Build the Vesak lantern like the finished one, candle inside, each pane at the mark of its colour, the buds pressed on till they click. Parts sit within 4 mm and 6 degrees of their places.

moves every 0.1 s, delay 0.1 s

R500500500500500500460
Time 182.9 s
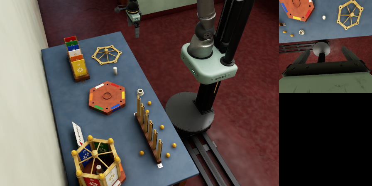C550 R491722558500600500465500594110e575630561

R500504497500500500460
R501509492500500500460
R502521483500500500475
R504535475
R505545468
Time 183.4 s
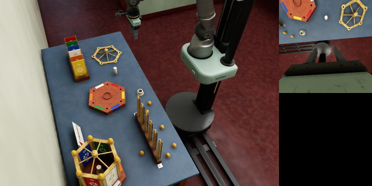C550 R492731551500600500465500594056e572631559

R506548464
R507548462
R507548460
R508546458
R508544456
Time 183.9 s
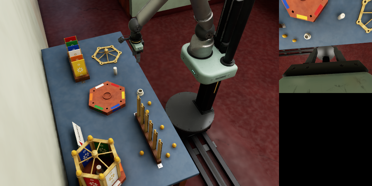C550 R496758530500600500465500594056e558637549

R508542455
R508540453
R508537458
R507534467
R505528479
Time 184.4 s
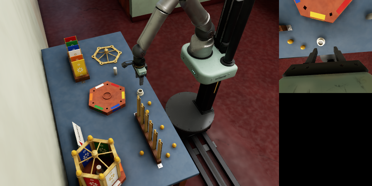C550 R500780507500600500465500594056e547648533

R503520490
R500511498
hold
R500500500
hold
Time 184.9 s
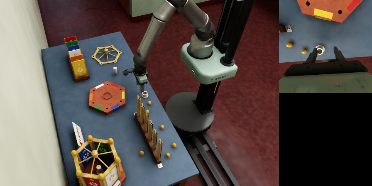C550 R500786504500600500465500594056e544652530

hold
hold
R504500499
R509500498
R509500496
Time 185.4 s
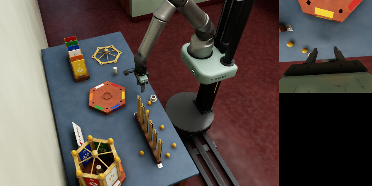C550 R502786504500600500465500594056e545651529

R507499494
hold
R501500498
hold
hold
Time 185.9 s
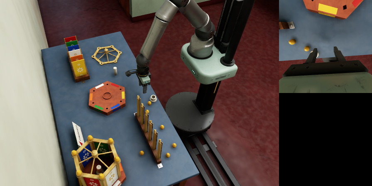C550 R504786502500600500465500594056e546651528

hold
R509500497
R519499493
R531499486
R537500481
R529501481
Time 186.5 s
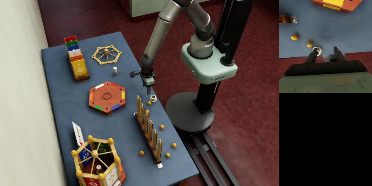C550 R512785498500600500465500594056e550649526

R514501485
R504501492
hold
hold
R500500500
hold
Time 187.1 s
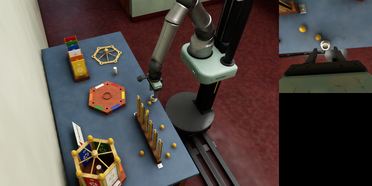C550 R520786492500600500465500594056e554649522

hold
R500507500
R501514500
R501520500
R500521500
R500518500
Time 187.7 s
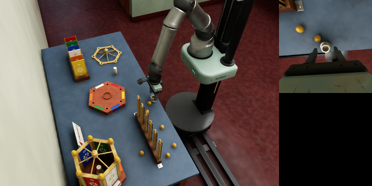C550 R521792492500600500465500594056e552652519

R500512500
R500506500
hold
hold
R500500500500500500460
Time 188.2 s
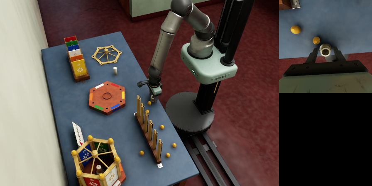C550 R520797492500600500465500594056e548656516

R500500500500500500460
R500500500500500500460
R500500500500500500490
R500500500500500500490
R500500500500500500490
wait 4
R500491500
R498481500
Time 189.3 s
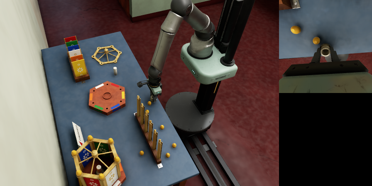C550 R520797492500600500465500594031e548656516

R489470501
R476463501500499500500
R459467501
R446476500500499499500
R438485500
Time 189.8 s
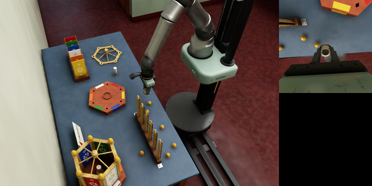C550 R503779492501600500464500593031e549650526

R436491501500498500500
R436497502500498501500
R436500502500499501500
R436504502500499501500
R439509502500499501500
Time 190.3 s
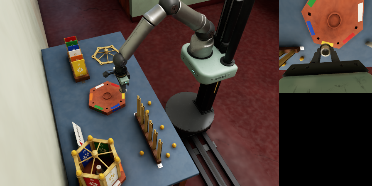C550 R471777493501600500461500592031e535660527

R449515502
R462519502500499501500
R479519501
R493515499
R499508499
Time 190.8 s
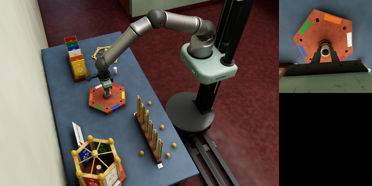C550 R450786494500600500460500592031e520680527

hold
hold
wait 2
R500501500
R500503499
R500504499
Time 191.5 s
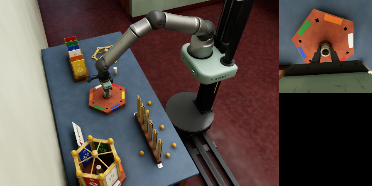C550 R450788494500600500460500592031e520681526

R500504499
R500504500
R500505500
R500504500
hold
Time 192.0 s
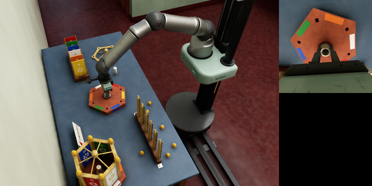C550 R450790494500600500460500592031e519682526

hold
R500500500
hold
hold
hold
R500500500500500500515
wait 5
R500493500
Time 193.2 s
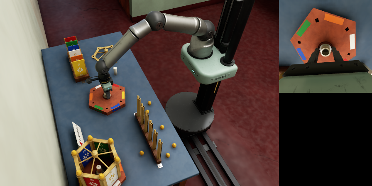C550 R450790494500600500460500592046e519682526

R500486501
R501479507
R502475517500501500500
R504478534
R506486548500501500500
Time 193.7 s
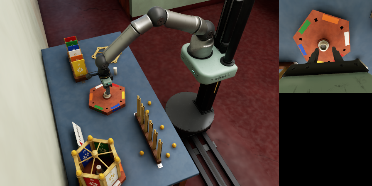C550 R451780499500600500461500592046e523673531

R507493556500502499500
R509497558500502499500
R510501558500502500500
R511502557
R511503550500501500500
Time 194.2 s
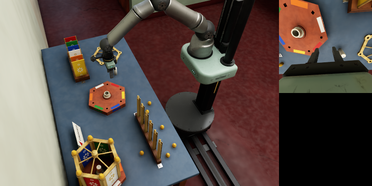C550 R456777531500600500464500593046e526662548

R509503539
R507504526
R504503516
R502502507
hold
